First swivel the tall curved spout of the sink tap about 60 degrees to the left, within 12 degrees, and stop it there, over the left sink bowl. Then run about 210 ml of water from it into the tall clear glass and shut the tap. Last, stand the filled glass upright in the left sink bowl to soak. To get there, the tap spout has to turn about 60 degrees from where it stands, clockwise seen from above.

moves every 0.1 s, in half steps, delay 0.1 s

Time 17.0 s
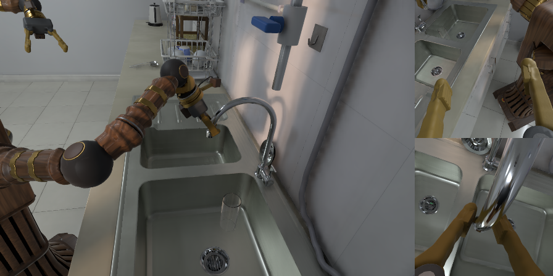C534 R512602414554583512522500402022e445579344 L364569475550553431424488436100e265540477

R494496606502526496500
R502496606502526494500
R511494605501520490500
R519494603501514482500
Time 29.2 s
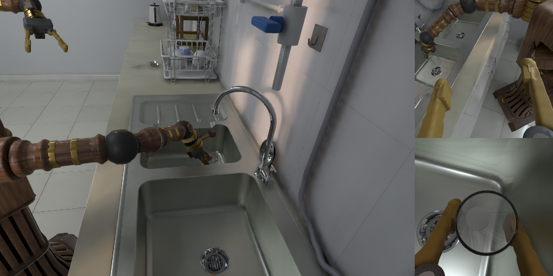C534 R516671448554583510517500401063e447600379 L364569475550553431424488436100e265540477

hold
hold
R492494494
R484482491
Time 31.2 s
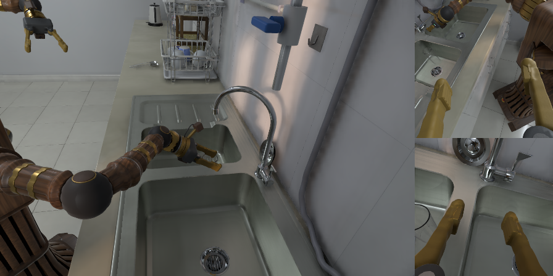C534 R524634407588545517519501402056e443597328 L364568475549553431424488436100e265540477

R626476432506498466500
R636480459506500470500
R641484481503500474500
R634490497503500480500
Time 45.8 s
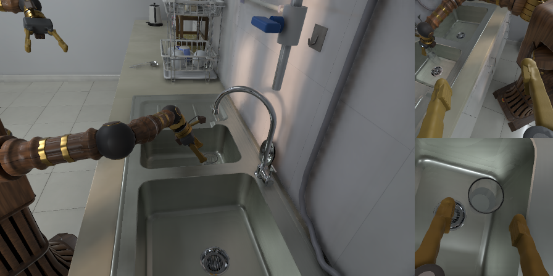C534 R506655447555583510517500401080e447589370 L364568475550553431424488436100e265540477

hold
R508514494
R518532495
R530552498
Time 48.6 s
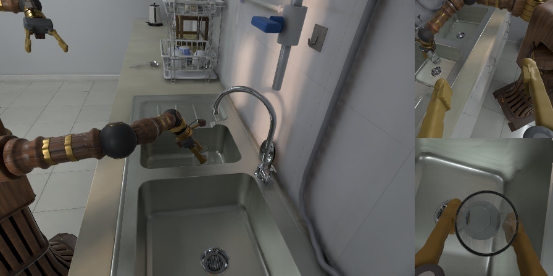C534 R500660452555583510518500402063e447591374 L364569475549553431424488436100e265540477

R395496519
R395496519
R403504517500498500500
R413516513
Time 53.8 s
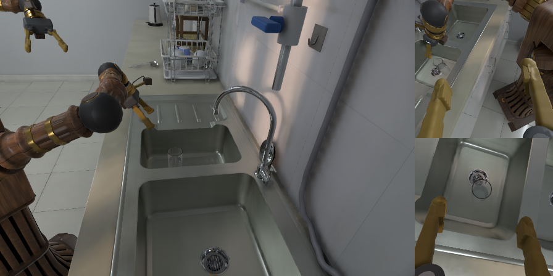C534 R456622452555583511519500402100e442570370 L364568475550553431424488436100e265540477

hold
hold
hold
hold
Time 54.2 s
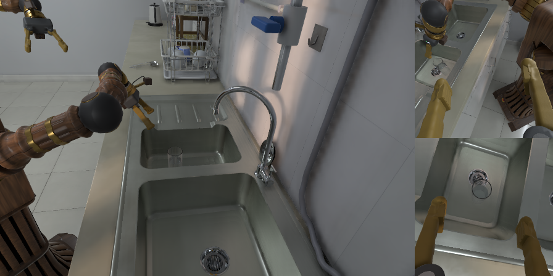C534 R456622452555583511519500402100e442570370 L364568475550553431424488436100e265540477

done
